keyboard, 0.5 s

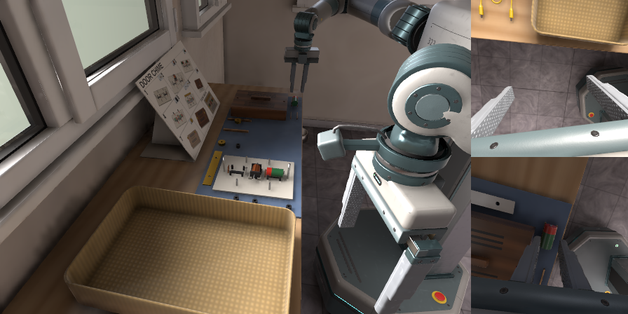R 254 522 1169, 0 100 0, 100 0 -7, 32. L 185 376 259, 0 100 0, -6 0 100, 128. Base. Camera 1351, 0 60 80, 100 0 0

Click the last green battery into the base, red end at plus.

R> a1 f6 e3
